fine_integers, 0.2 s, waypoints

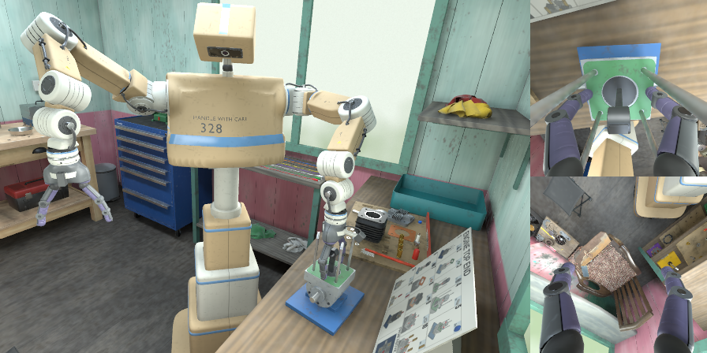R 372 -416 1127, 0 0 -100, 0 100 0, 126, tips 0 -74 146, 0 74 147. L 465 250 970, 7 6 -100, 59 -81 -1, 79, tips 0 49 146, 0 -47 147. Base. Camera 1118 -142 1519, -90 24 -36, 24 97 6
37205,-41599,112676,-10,-31394,-28,12610,0,-7441,14611,0,7366,14673,46550,24971,97042,-29501,-9547,-1279,7922,0,4862,14602,0,-4720,14665,0,0,0

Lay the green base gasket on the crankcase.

37215,-41595,112688,-9,-31405,-10,12610,0,-7436,14613,0,7360,14675,46509,25004,96846,-29516,-9544,-1275,9307,0,5562,14602,0,-5520,14665,-1,2,2
